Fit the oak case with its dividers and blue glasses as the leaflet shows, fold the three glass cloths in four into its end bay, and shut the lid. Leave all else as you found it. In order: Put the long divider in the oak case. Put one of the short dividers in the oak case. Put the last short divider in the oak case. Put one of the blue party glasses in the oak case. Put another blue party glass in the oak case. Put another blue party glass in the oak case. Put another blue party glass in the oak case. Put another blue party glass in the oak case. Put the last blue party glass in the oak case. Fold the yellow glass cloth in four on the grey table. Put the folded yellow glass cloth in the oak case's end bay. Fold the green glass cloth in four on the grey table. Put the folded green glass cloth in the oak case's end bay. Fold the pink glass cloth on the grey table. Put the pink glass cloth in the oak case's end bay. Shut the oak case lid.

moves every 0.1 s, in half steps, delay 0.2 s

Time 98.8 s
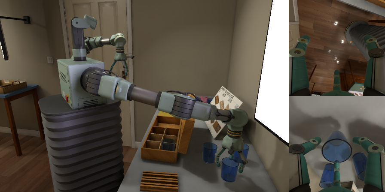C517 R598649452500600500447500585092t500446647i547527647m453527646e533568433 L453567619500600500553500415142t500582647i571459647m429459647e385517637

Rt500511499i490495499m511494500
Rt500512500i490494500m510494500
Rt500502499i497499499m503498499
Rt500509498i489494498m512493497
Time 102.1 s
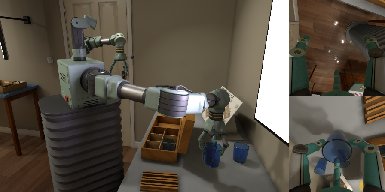C517 R570624448501600500447501585067t500458646i536521646m464521646e518554401 L453567619500600500553500415142t500582647i571459647m429459647e385517637

R375478506
R374480509501506502500
R379482520
R385486535501506502500
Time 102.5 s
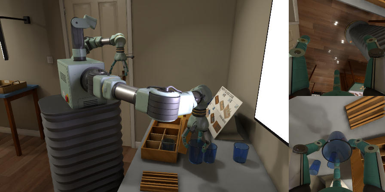C517 R554621449501600500449501586067t500458646i536521646m464521646e512553395 L453567619500600500553500415142t500582647i571459647m429459647e385517637

R397490554
R404492571500504500500
R411494583500504500500
R415494588e558504558
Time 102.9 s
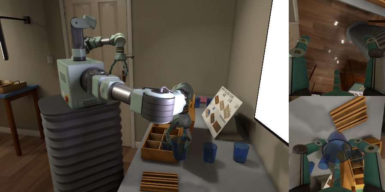C517 R535620456500600500452500588067t500458646i536521646m464521646e508553391 L453567619500600500553500415142t500582647i571459647m429459647e385517637

R422496591501504502500e565500569
R427496589e568500578
R438496588e568504587
R445496586e565510592
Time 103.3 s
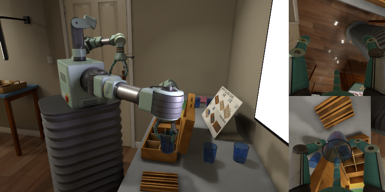C517 R522619470500600500454501589067t500458646i536521646m464521646e517553401 L453568619500600500553500415142t500582647i571459647m429459647e385517637

R454496586
R457496585
R457498585
R459498582
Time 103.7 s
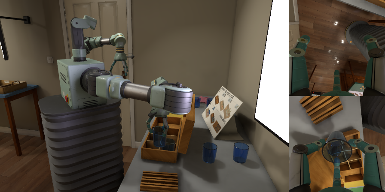C517 R515619484500600499454501589067t500458646i536521646m464521646e528555416 L453567619500600500553500415142t500582647i571459647m429459647e385517637

R461500575
R465506566
R474516549
R482524532
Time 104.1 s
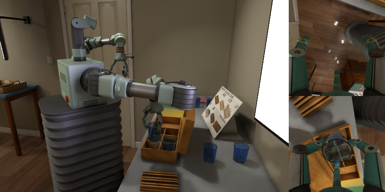C517 R510620495500600500454500589067t500458646i536521646m464521646e533557428 L453568619500600500553500415142t500582647i571459647m429459647e385517637

R490534517
R493540506
R498542501
R498542499e498522501
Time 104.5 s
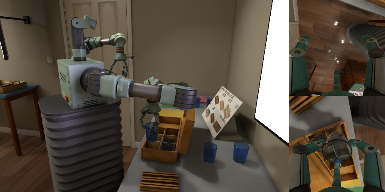C517 R507624501500600499454500589067t500458646i536521646m464521646e536560437 L453568619500600500553500415142t500582647i571459647m429459647e385517637

R499542498e497520503
R498544499i476488492m524484492
R499544498
R498544499
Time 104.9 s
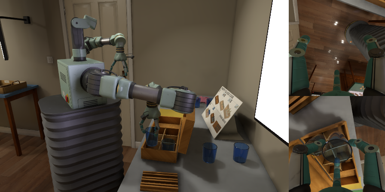C517 R507632501500600500454500589067t500458646i536521646m464521646e535565438 L453568619500600500553500415142t500582647i571459647m429459647e385517637

R498542499
R498538499
R499532498
R499526498
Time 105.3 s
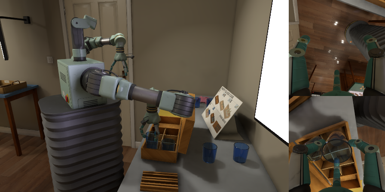C517 R507639501500600500454500589067t500458646i535521646m464520647e535569438 L453568619500600500553500415142t500582647i571459647m429459647e385517637

R498520499
R498514499
R498512499
R499510498
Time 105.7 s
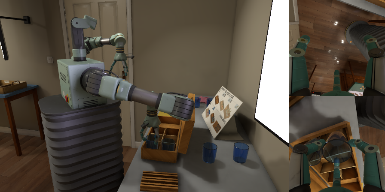C517 R507644501500600500454500589067t500458646i535521646m464520647e534572438 L453568619500600500553500415142t500582647i571459647m429459647e385517637

R499508498
R499506498i477487492m525486491
R498504499
hold
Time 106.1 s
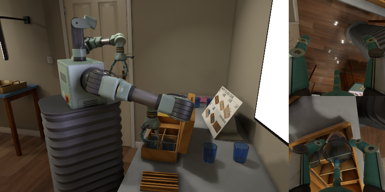C517 R507646501500600500454500589067t500458646i535521646m464520646e533573438 L453568619500600500553500415142t500582647i571459647m429459647e385517637

hold
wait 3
R499498496
R501500496
hold
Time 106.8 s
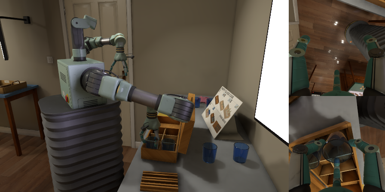C517 R507646501500600500454500589067t500458646i536521646m464521646e533574438 L453568619500600500553500415142t500582647i571459647m429459647e385517637

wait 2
Rt500515496i481489494m520488494
Rt500506499i493496499m508495499
Rt500499500i501500500m499500500
Rt500498500i501501500m498501500
Rt500497500i502501500m497501500
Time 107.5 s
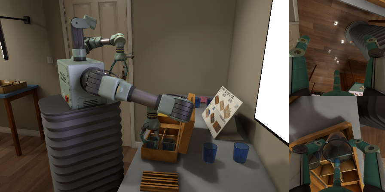C517 R507646501500600500454500589069t500458646i537522646m463521647e533574437 L453568619500600500553500415142t500582647i571459647m429459647e385517637

Rt500496500i503502500m497502500
Rt500491500i508505500m492504500
Rm493504500
R498496499i505503500
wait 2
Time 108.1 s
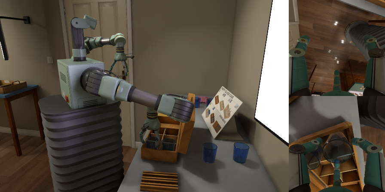C517 R507647501500600500454500589088t500448646i545526646m455526647e533574437 L453568619500600500553500415142t500582647i571459647m429459647e385517637

hold
R498494499
R499488498
R499476498
R499464498
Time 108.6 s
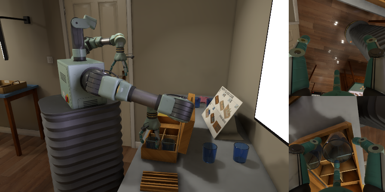C517 R507646501500600500454500589089t500447646i545527646m454526647e533574437 L453568619500600500553500415142t500582647i571459647m429459647e385517637

R501454496500502500500
R503450489
R510452470
R517460451e491460444
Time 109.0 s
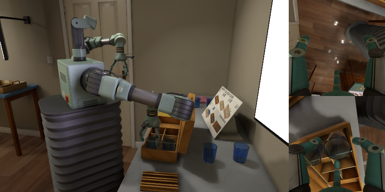C517 R508641501500600500454500589089t500447646i545527646m454526647e534570436 L453568619500600500553500415142t500582647i571459647m429459647e385517637

R527470428
R534478407
R538484394
R543488388
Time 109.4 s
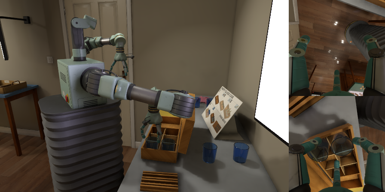C517 R511635493500600500455500589090t500447646i545527646m454526647e531564425 L453568619500600500553500415142t500582647i571459647m429459647e385517637

R548490389500498500500
R555490393499494498500
R562492397499490498500
R568494404499486498500
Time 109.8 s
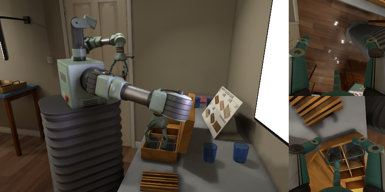C517 R517633476500600500454500589090t500447646i545527646m454526647e521559405 L453567619500600500553500415142t500582647i571459647m429459647e385517637

R573496407500484500500
R578498409500482500500
R584498416500478500500
R589498427499476498500
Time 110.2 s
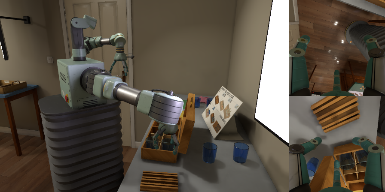C517 R527633463500600500449500586090t500447646i545527646m454526647e513556396 L453568619500600500553500415142t500582647i571459647m429459647e385517637

R597500446499472498500
R604500462499470498500
R610500479500466500500
R616500490499464498500
